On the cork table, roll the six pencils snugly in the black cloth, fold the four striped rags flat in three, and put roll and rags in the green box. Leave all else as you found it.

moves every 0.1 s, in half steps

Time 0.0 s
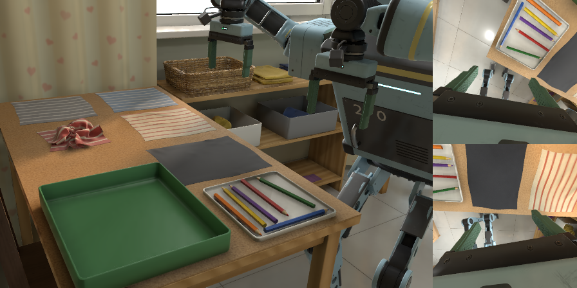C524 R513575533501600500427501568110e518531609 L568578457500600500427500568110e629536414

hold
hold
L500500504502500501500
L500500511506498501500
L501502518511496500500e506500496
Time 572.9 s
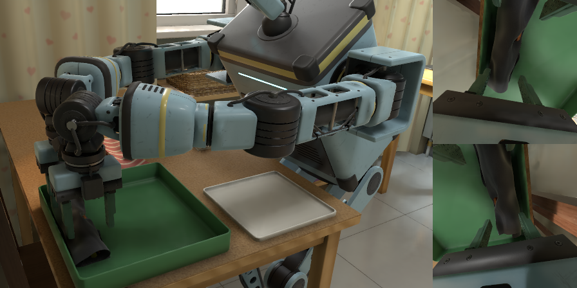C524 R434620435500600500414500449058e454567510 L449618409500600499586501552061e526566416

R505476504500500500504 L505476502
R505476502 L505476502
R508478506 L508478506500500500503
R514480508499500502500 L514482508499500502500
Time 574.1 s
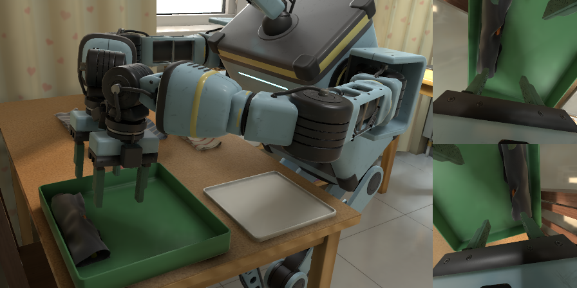C524 R446609442488599493415486449065e443561522 L461608416488599493585514551067e542560401

R502500501500500500500
R500500500
hold
hold
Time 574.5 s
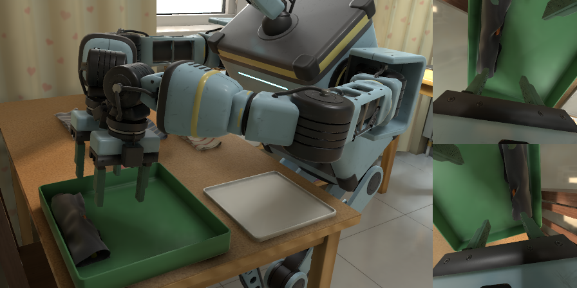C524 R446609442488599493415486449065e443561523 L461608416488599493585514551067e542560401

R492502509498500504500 L495508502494500508489
R483504519495500507500 L491516505488500519480
R480504522495500507500 L492520508485500524500
R480504520497500507500 L492518508486500522488
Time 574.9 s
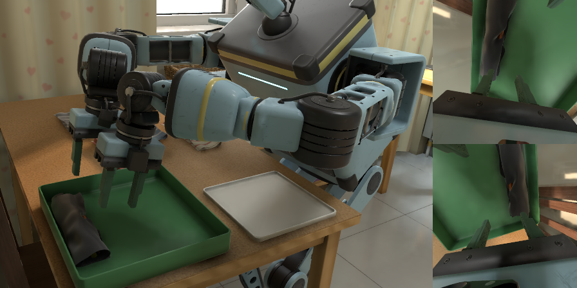C524 R442610446484598490416481450065e441562527 L460611417475595484582530549040e545562399

R482506516497500507500 L491518507488500523500
R485506515495500507500 L487516505489500521492
R485506513495500507500 L486516507489500521500e506506496
R487506510497500507503 L486518507487500520493
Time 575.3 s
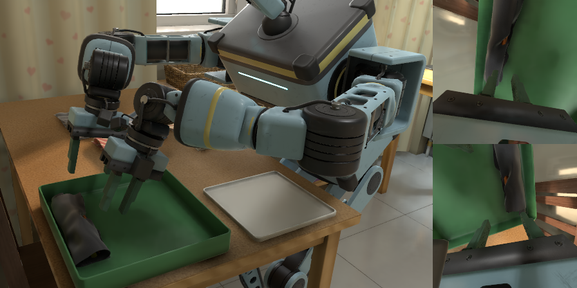C524 R439611448480597487417476450065e438563532 L457614419462589477577545546030e547564398

R488506508498500505500 L487518505487500520500
R489508506498500505507 L484518506487500520493
R489508506498500505500 L478516506488500523500
R489508506496500505508 L475518507488500523494
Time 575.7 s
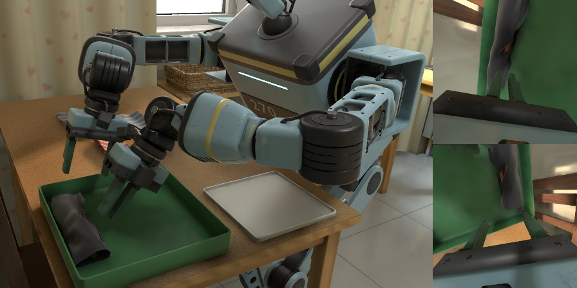C524 R437612450475596485418471451080e437563534 L453618420447578468567562541010e547568397

R491506505496500505500 L476516505489500521500
R492508503498500505509 L478514506488500517500
R493508501498500505500 L483514504492500514500
R494508499 L487514501496500509500
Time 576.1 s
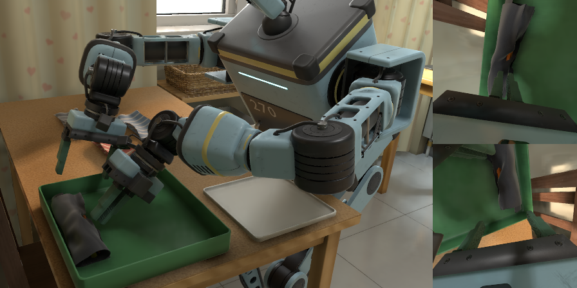C524 R435614451471594483419466451090e436564536 L449621421438569463559573536010e546573399

R496504498499500502500 L493512497
R500502500 L495510496497500501500
L497510497
L496510498
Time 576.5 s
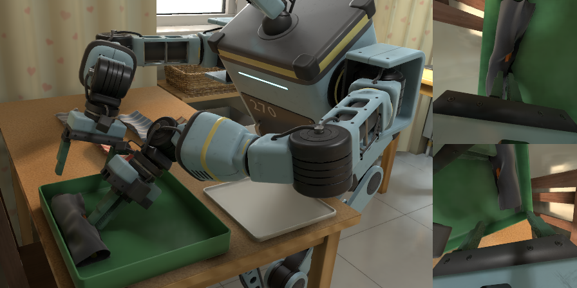C524 R435615451471594482419466451090e436565536 L448624420437568462558574535010e545574399

hold
L498504499500500500497
hold
L500502500500500500505
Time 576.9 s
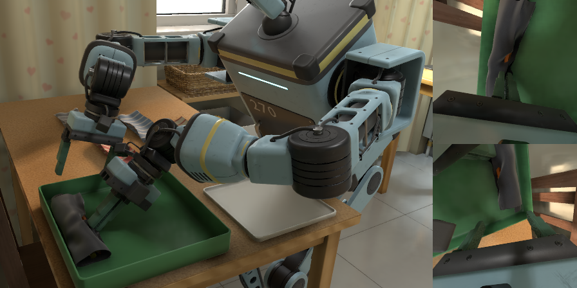C524 R435615451471594482419466451090e436565536 L447624420437568462558574535006e545575400

hold
hold
hold
hold
